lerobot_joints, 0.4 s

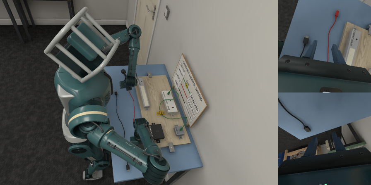R joints 97 46 -130 134 68 -93 8, 292 -288 96, 2 -51 -86, 99 -9 7, 45. L joints 100 28 -130 130 79 -89 18, 289 222 97, 1 53 -85, 99 9 7, 45. Torso joints 469. Base. Camera 87 -602 1129, 22 58 -79, 97 -19 13
{"right_j1.pos": 97.5, "right_j2.pos": 46.4, "right_j3.pos": -129.7, "right_j4.pos": 133.9, "right_j5.pos": 68.1, "right_j6.pos": -93.2, "right_j7.pos": 7.6, "right_grip.pos": 41, "left_j1.pos": 99.8, "left_j2.pos": 27.7, "left_j3.pos": -129.9, "left_j4.pos": 130.0, "left_j5.pos": 79.4, "left_j6.pos": -88.8, "left_j7.pos": 18.4, "left_grip.pos": 41, "t1.pos": 469.0, "forward.pos": 0.0, "left.pos": 0.0, "turn_left.pos": 0.0}

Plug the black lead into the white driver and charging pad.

{"right_j1.pos": 91.8, "right_j2.pos": 35.9, "right_j3.pos": -136.5, "right_j4.pos": 137.7, "right_j5.pos": 69.3, "right_j6.pos": -103.8, "right_j7.pos": 19.5, "right_grip.pos": 41, "left_j1.pos": 93.5, "left_j2.pos": 12.8, "left_j3.pos": -133.4, "left_j4.pos": 130.7, "left_j5.pos": 87.3, "left_j6.pos": -97.5, "left_j7.pos": 30.4, "left_grip.pos": 41, "t1.pos": 468.7, "forward.pos": -0.1, "left.pos": 0.0, "turn_left.pos": 0.0}
